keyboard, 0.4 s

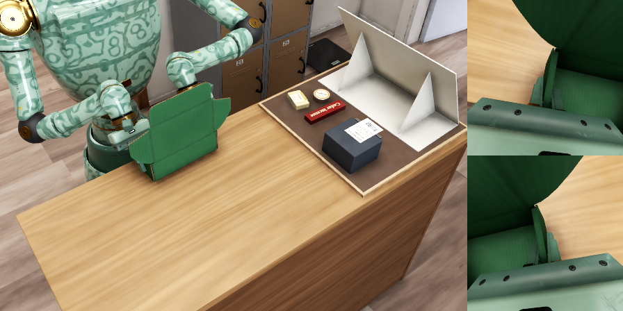R -246 1017 929, 37 79 -48, -80 1 -60, 10. L -80 1019 1057, 36 80 -48, -80 -1 -60, 9. Base. Camera 1052, 0 72 69, 100 0 0

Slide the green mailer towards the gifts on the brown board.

R> x2 L> x2 B -1 59 0.0
